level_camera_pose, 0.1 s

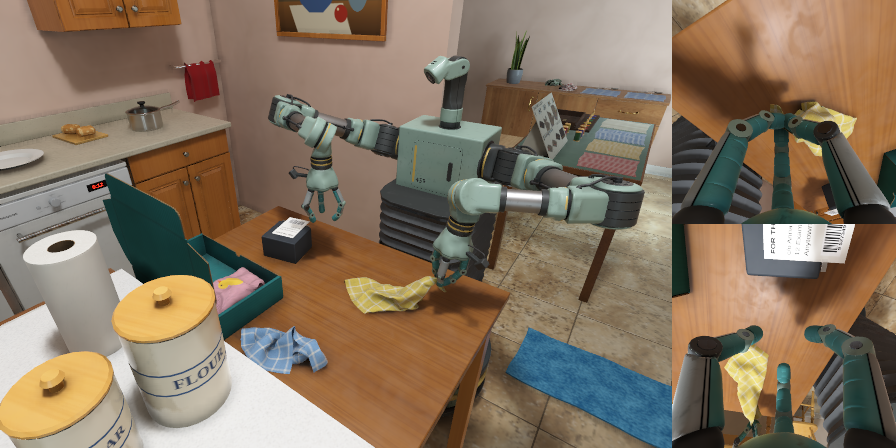R -45 548 1018, 0 100 0, 78 0 62, 55, tips 0 -36 147, 30 18 147, -31 18 147. L 257 617 787, -14 99 2, -53 -6 -84, 0, tips 0 5 146, 6 -2 144, -8 -8 145. Base. Camera 710, -1 50 87, 100 1 0
R489637504500600500578500562055t500500500i500500500m500500500 L564654447486599502447494416000t500500500i500500500m500500500 B500500500

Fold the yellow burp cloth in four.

L573660445487599502447495416036t500471478i470515471m532522470
